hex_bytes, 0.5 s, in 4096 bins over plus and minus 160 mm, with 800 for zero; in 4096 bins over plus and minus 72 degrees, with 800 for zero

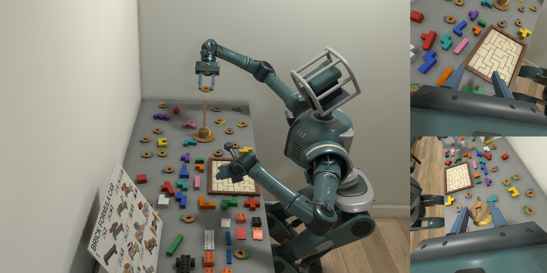R 34 897 1998, -5 66 -75, -100 0 7, 45. L 116 1020 1475, -24 71 66, 94 0 33, 62. Base. Camera 1135, 2 50 87, 100 -3 0

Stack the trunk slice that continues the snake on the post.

8E47FA9097F9800806A5C80080080080080080070C800800800
